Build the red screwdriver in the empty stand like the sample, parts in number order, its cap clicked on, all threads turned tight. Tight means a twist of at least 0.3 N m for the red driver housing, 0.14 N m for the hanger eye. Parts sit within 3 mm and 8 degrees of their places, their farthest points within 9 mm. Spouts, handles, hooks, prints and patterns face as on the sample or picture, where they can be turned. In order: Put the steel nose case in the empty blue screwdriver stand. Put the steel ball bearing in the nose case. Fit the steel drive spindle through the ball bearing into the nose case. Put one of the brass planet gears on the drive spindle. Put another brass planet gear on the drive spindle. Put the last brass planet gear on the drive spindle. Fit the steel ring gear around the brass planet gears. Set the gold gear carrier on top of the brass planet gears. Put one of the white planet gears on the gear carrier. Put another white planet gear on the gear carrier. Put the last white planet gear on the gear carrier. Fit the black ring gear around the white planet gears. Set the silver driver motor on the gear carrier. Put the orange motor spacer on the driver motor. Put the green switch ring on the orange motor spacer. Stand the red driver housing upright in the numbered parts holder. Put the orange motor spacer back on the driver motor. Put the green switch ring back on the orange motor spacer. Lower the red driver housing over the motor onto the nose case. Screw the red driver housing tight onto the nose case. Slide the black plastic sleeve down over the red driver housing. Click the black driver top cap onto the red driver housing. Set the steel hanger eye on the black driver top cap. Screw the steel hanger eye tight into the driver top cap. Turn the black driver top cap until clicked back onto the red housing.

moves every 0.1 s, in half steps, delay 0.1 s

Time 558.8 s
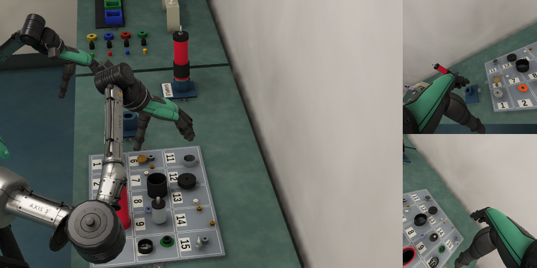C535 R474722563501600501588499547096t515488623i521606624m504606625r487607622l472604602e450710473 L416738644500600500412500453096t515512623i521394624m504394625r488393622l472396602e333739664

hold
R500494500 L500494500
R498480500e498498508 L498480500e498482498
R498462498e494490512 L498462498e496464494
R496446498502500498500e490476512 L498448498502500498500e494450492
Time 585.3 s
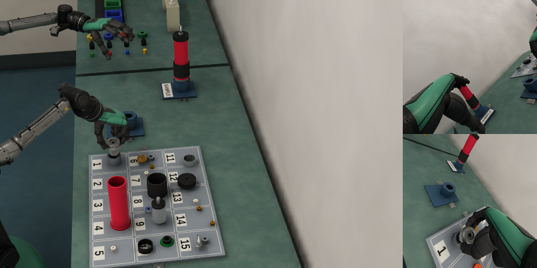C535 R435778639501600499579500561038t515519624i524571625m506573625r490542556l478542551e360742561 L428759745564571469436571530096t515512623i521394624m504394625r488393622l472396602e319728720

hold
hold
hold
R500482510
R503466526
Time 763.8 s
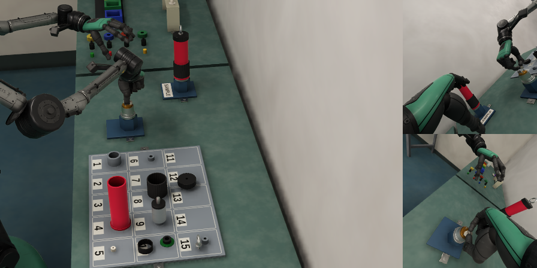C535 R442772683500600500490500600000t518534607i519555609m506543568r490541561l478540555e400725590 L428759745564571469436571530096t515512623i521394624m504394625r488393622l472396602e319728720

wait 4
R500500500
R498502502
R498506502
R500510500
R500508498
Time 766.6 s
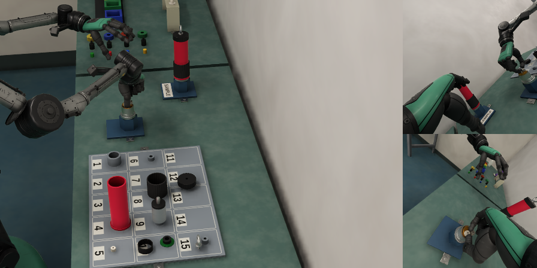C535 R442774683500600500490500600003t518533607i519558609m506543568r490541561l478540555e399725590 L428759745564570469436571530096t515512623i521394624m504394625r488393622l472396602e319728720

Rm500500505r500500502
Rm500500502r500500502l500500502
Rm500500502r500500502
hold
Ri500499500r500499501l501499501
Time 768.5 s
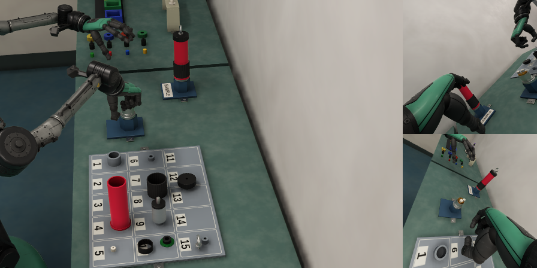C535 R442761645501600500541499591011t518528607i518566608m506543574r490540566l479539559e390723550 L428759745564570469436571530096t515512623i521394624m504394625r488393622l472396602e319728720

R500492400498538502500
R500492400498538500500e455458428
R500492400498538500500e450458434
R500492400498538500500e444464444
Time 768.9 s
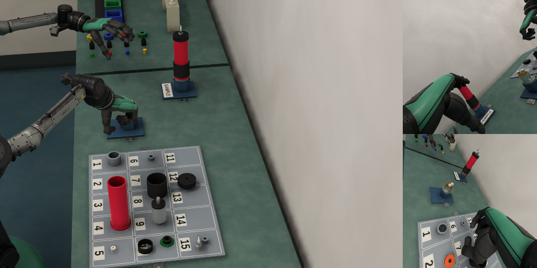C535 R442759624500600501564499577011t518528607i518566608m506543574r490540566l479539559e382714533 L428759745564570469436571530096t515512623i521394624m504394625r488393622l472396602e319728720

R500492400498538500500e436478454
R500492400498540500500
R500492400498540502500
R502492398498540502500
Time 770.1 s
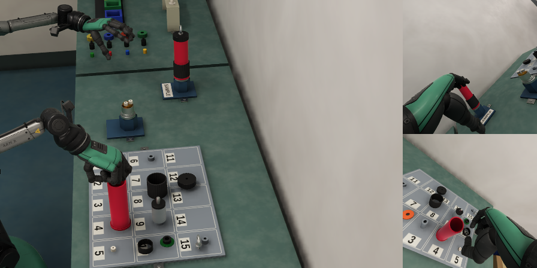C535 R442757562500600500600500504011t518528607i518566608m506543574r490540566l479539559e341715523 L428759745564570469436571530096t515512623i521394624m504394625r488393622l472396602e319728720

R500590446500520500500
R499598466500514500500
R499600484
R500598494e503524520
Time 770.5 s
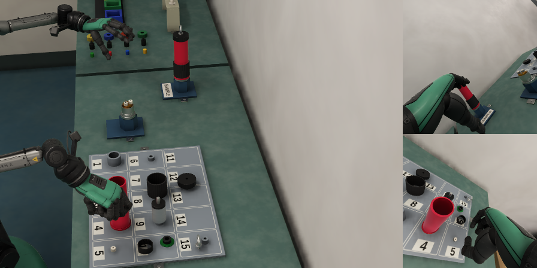C535 R442773550500600501599500489011t518528607i518566608m506543574r490540566l479539559e337719527 L428759745564570469436571530096t515512623i521394624m504394625r488393622l472396602e319728720

R500580500e505520516
R498556500e505516514
R500530500e500510510
Re500504504
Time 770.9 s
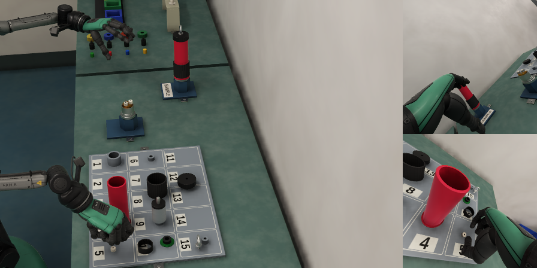C535 R442790549500600500599500488011t518528607i518566608m506543574r490540566l479539559e338723530 L428759745564571469436571530096t515512623i521394624m504394625r488393622l472396602e319728720

hold
hold
hold
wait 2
R502512498
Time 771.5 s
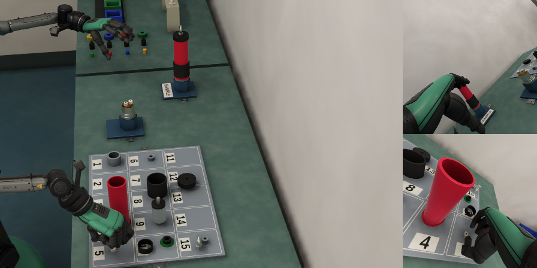C535 R442792549500600500599500488011t518528607i518566608m506543574r490540566l479539559e338724531 L428759745564571469436571530096t515512623i521394624m504394625r488393622l472396602e319728720

R506524496500502500500
R506530496
R504524498
R500516500
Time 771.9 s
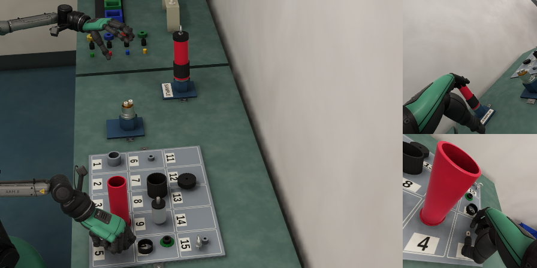C535 R443796549500600500599500487011t518528607i518566608m506543574r490540566l479539559e339725532 L428759745564571469436571530096t515512623i521394624m504394625r488393622l472396602e319728720

hold
hold
hold
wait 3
Rt499505500i500495500
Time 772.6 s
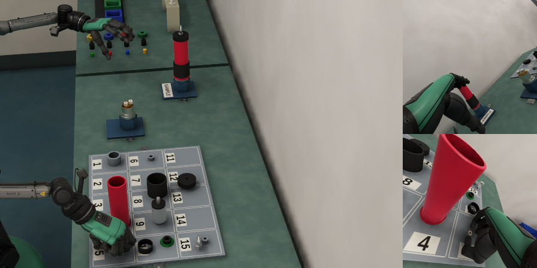C535 R443798549500600500599500487011t518528607i518566608m506543574r490540566l479539559e339726533 L428759745564571469436571530096t515512623i521394624m504394625r488393622l472396602e319728720

hold
Rt500504500i501495500
Ri501495500
Rt500501500i500495500
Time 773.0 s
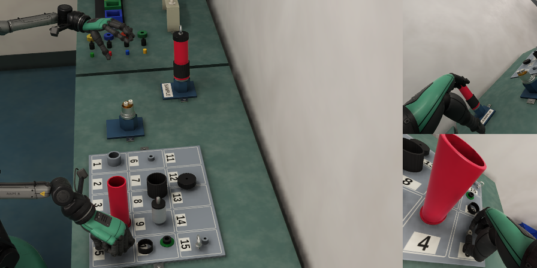C535 R443798549500600500599500487004t517533607i518560608m506543574r490540566l479539559e339726533 L428759745564571469436571530096t515512623i521394624m504394625r488393622l472396602e319728720

Rt500502500i500495500
Rt500499499i500499499
Rt500501498i500499498m500500498r500500498l500500499
Rm500500497r500500497l500500497
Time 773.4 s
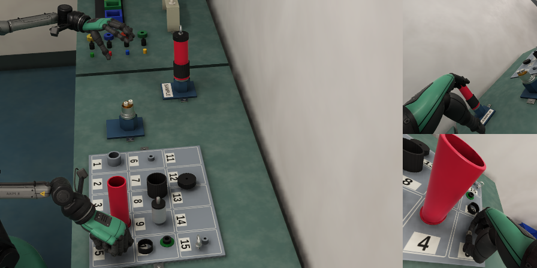C535 R443798549500600500599500487002t517533606i518557608m506543574r490540566l479539559e339726533 L428759745564570469436571530096t515512623i521394624m504394625r488393622l472396602e319728720

Rt500503499i500498499m500500497
Rm500500497r500501498l501501498
Rt500501500r500501498l501501498
Rm500501498r500501498
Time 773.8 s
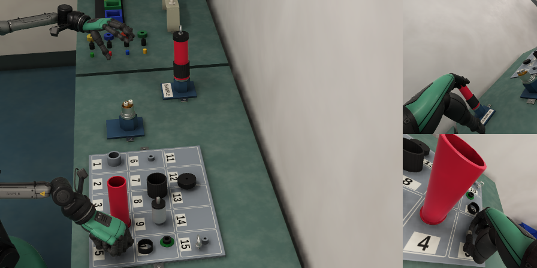C535 R443798549500600500599500487001t517534606i518557607m507543570r490540562l479540556e339726533 L428759745564570469436571530096t515512623i521394624m504394625r488393622l472396602e319728720

R500488500i500497499
R500466500
R500436500
R500408502
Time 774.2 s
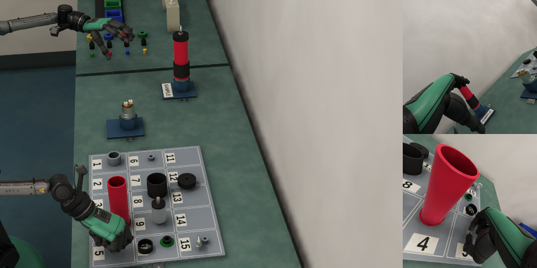C535 R443793549500600500599500487002t517534606i518557608m507544569r490541561l479540555e339725532 L428759745564571469436571530096t515512623i521394624m504394625r488393622l472396602e319728720

R500392506e497466470
R500386512498498500500
R499392530500494500500
R500402552500490502500
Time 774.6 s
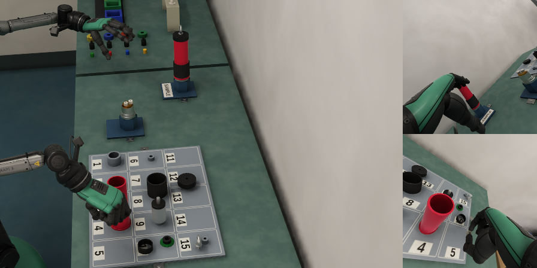C535 R443771550501600499599499488002t517534606i518557608m507544568r490541561l479540555e338719527 L428759745564570469436571530096t515512623i521394624m504394625r488393622l472396602e319728720

R499422574500486502500
R498444594500484502500
R496468606500482500500e552498496
R498488612500482500500e562500500
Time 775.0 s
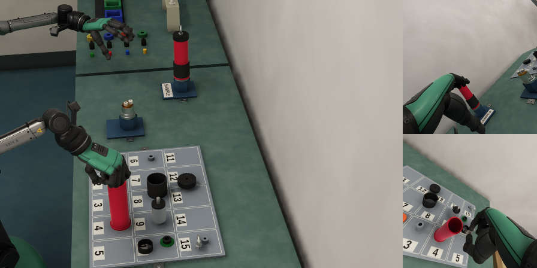C535 R443757566500600500600500497002t517534606i518557608m507544568r490541561l479540555e343717525 L428759745564570469436571530096t515512623i521394624m504394625r488393622l472396602e319728720

R498502614500480500500e566502506
R498506616502480500500t500502500i500498500e571506513
R496506614502480500500i500499501m500499506r500499505l500499505
R496508614502480500500t500504501i500497501
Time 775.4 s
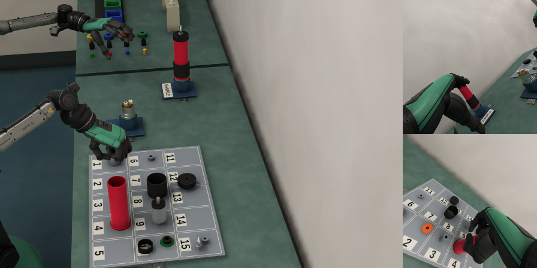C535 R442757590500600499599500511000t517535606i519554607m507544569r490541561l479540555e357717526 L428759745564571469436571530096t515512623i521394624m504394625r488393622l472396602e319728720

R496508614502480500500t500504501
R498508614502480500500t500504500i500497500
R498508604500482500500t500504500
R498504566t500501499i500498499
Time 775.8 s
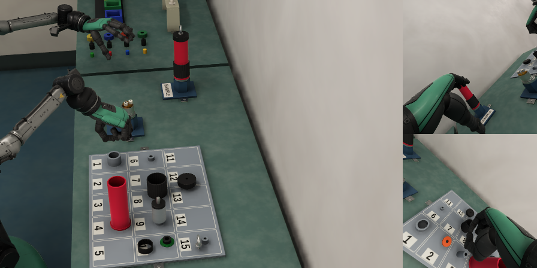C535 R442758613500600499597500525000t517539607i519552608m507543574r490540566l479539560e371722534 L428759745564571469436571530096t515512623i521394624m504394625r488393622l472396602e319728720

Rt501502498i501497498m500500498r500501498l500500498
Rm500500497r500500497
Rm500500497r500500497l501500497
R502492496500500500500i500499499
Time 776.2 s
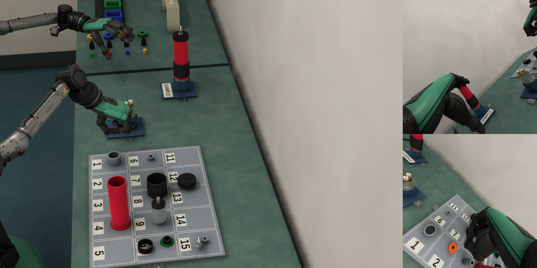C535 R442759619500600499596500528000t518540606i520551608m507543572r490540564l478539558e375725539 L428759745564571469436571530096t515512623i521394624m504394625r488393622l472396602e319728720

R505476486500502500500t500497501i499504500m500500501r500500501l501500500
R513462464500506500500t499491500i498512500m499500503r500500502l500500502
R521460431500510500500t499489501i498513500r500500502
R529468407500512500500t500491501m500501502r500500502l500500502
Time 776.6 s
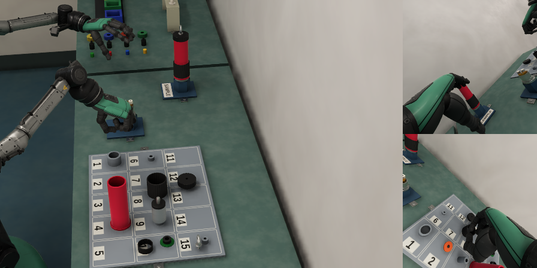C535 R444754614500600499597500525002t517534606i518559607m506543573r490540564l479539558e375723537 L428759745564570469436571530096t515512623i521394624m504394625r488393622l472396602e319728720

R534478395500512500500t500496500
R536484393500514500500
R536488393500514500500
R536492395500514500500
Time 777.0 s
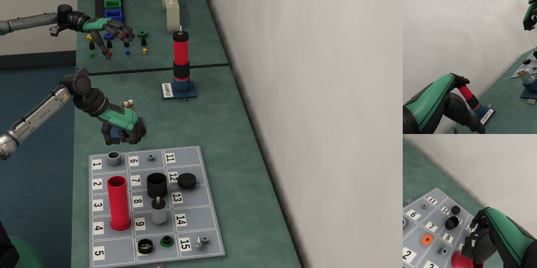C535 R450749592500600500599500516011t517528606i517565608m506544574r490540566l479539560e369717528 L428759745564570469436571530096t515512623i521394624m504394625r488393622l472396602e319728720

R536492393500516500500
R534492393500516500500
R534496393498514500500
R534502395498514500500
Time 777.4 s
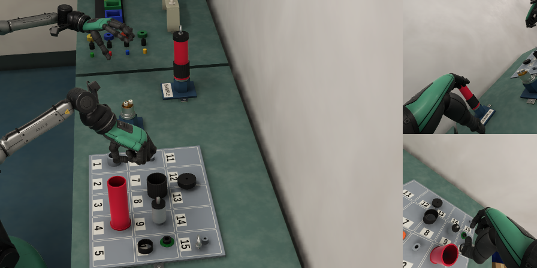C535 R457748570500600501600500506011t517528606i517565608m506544574r490540566l479539560e362716526 L428759745564570469436571530096t515512623i521394624m504394625r488393622l472396602e319728720

R534512399500514500500e492494494
R527520417500512500500
R518528445
R509528472498504498500
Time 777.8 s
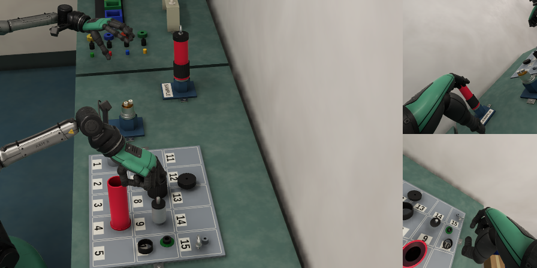C535 R464751551499600501600501497011t517528606i517565608m506544574r490540566l479539560e360716525 L428759745564571469436571530096t515512623i521394624m504394625r488393622l472396602e319728720

hold
hold
R498500502500500500500
hold
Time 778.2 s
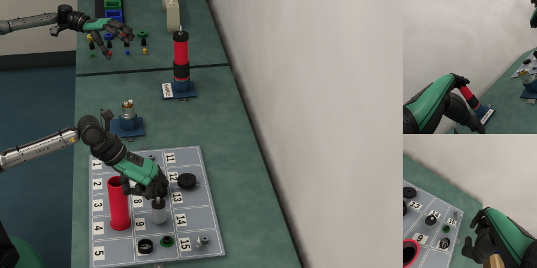C535 R464754549500600500600500496011t517528606i517565608m506544574r490540566l479539560e359716525 L428759745564570469436571530096t515512623i521394624m504394625r488393622l472396602e319728720

R500500500
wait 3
Rt500499501i500501502
Rt501494508i499508510m499500510
Rt501481516i500521516m498507529
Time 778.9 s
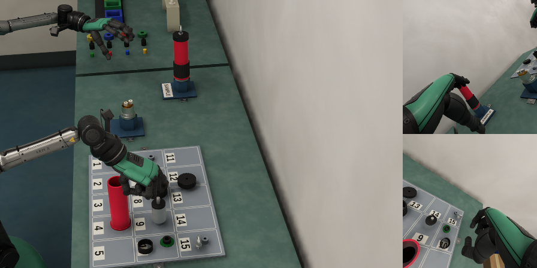C535 R464754549500600500600500496013t517527607i517567609m506544575r490540566l479539560e359716525 L428759745564570469436571530096t515512623i521394624m504394625r488393622l472396602e319728720

Rt499472516i504533514m499535546
Rt500470508i504527506m500555537
Rt498479501i506512500m501550518
Rt498489498i504506498m502530502
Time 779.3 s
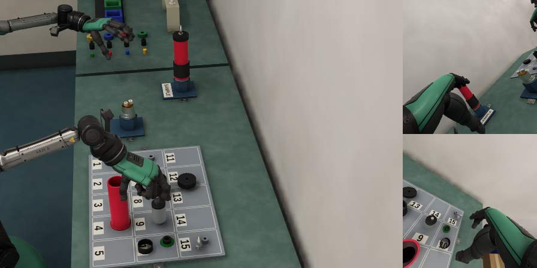C535 R464754549500600500600500496085t518495625i520602625m505587625r490540566l479539560e359716525 L428759745564571469436571530096t515512623i521394624m504394625r488393622l472396602e319728720

hold
Ri501503499
R496492504t499505501i500496500m500493500
R492480510t499511501i500490500m500487500
